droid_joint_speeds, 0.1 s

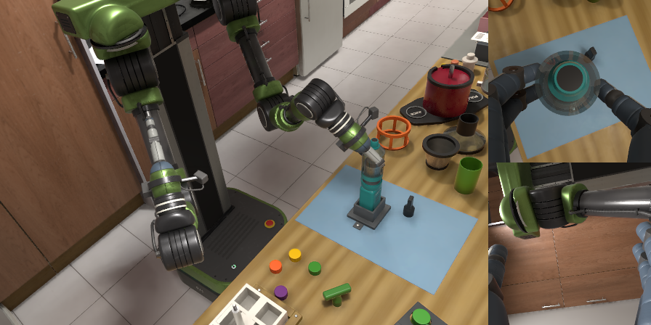R joints 35 32 95 -4 104 2, 337 -390 1186, -81 58 -2, -3 -8 -100, 126, tips 0 -75 146, 12 74 147, -12 74 147. L joints -32 40 94 -27 -90 160, 662 5 994, 26 49 -84, 88 -48 -1, 48, tips 0 32 145, 12 -34 147, -12 -34 147. Torso joints 497. Base. Camera 976 -772 1745, -53 53 -66, 79 60 -15

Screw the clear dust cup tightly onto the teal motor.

[0.00, 0.00, 0.00, 0.00, 0.00, 0.00, 0.00, 0.000, 0.000, 0.000, 0.000, 0.000, 0.000, 0.000, 0.000, 0.000, 0.05, -0.11, 0.20, 0.27, 0.05, -0.31, 0.73, 0.000, 0.000, 0.000, 0.000, 0.000, 0.000, 0.000, 0.000, 0.000, 0.000, 0.000, 0.000, 0.00]
